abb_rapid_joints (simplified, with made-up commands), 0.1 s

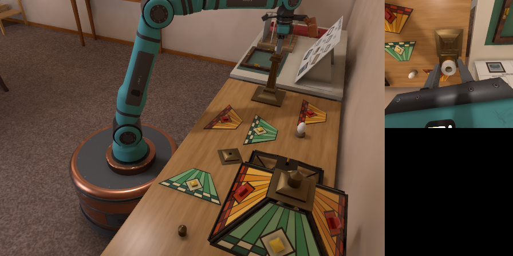R joints -55 13 79 0 87 24, 485 600 260, 0 0 -100, -51 86 -1, 41. Base. Camera 1061 -620 809, -53 58 -62, 74 68 1
MoveAbsJ [-54.8,13.4,79.4,-0.3,87.2,24.4], v10, fine, tool0;
g_MoveTo 40.7;
Set_base [0.0,0.0,0.0];

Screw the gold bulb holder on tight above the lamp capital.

MoveAbsJ [-54.7,13.3,79.4,0.2,87.2,19.2], v20, fine, tool0;
Set_base [0.0,0.1,0.0];
